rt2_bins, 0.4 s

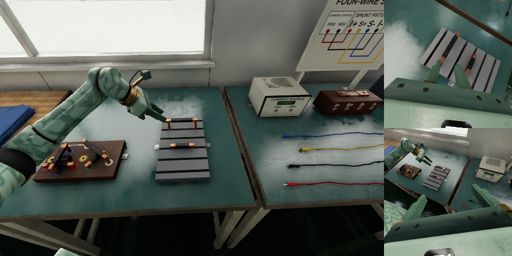R 364 -212 415, 55 60 -58, 78 -61 11, 110. L 568 259 126, 38 -51 -77, -80 -60 0, 34. Base. Camera 159 23 518, 68 20 -71, 28 -96 0

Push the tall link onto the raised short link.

0 128 128 128 128 128 128 0 159 86 125 127 127 78 177 128 128 128
